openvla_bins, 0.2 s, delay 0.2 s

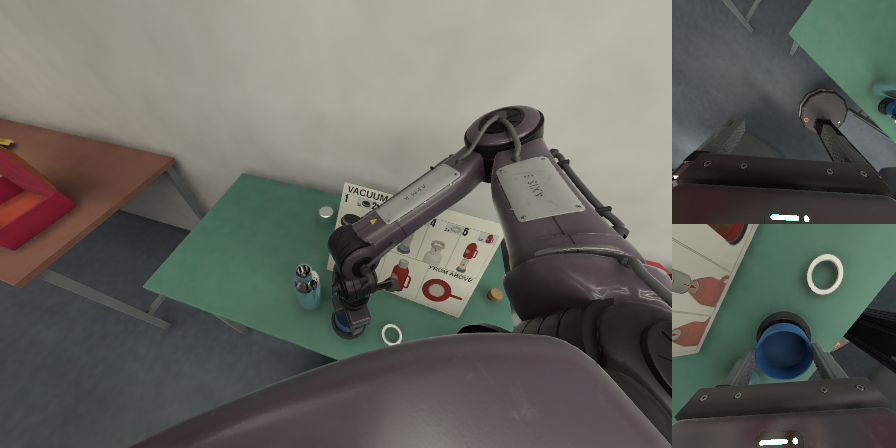R 37 235 589, 0 62 79, 30 75 -59, 76. L -539 88 196, 0 61 79, 95 -24 19, 110. Base. Head -18 52. Camera 679, 0 -61 -79

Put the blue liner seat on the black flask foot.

129 132 134 130 127 129 169 128 128 128 128 128 128 255 128 128 128 128 128
